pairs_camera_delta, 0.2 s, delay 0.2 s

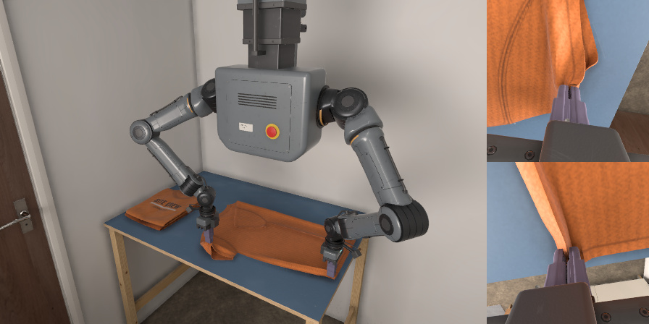R 339 425 1258, 1 93 37, 55 -32 77, 6. L -148 334 1412, 1 93 36, -55 31 -78, 2. Base. Camera 892, -1 -93 -37

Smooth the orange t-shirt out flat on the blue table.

R: position x=+6 y=-19 z=+4 grip=+1 | L: position x=+21 y=-53 z=+15 rotation rx=+0.0 ry=+0.0 rz=+0.0 grip=-2 | base forward=+0 left=+0 turn_left=+0.0
